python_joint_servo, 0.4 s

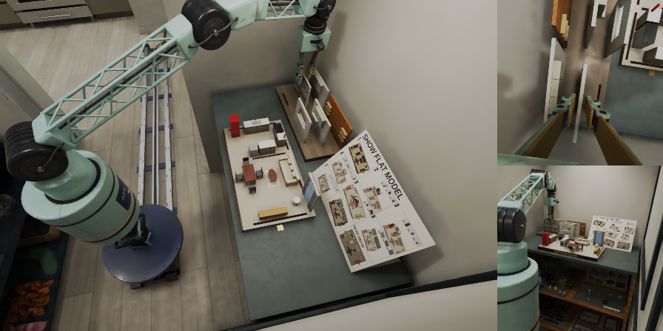R joints -16 67 35 0 78 109, 1072 297 161, 0 0 -100, -100 6 0, 24. Torso joints 176. Base. Camera 540 -605 949, 14 52 -84, 96 -28 -1
arm.servo_j([-0.277, 1.172, 0.611, 0.002, 1.363, 1.909])
arm.gripper.move(0.024)
torso.move(0.176)
base.move(0.000, 0.000, 0.000)

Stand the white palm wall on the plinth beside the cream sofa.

arm.gripper.move(0.000)
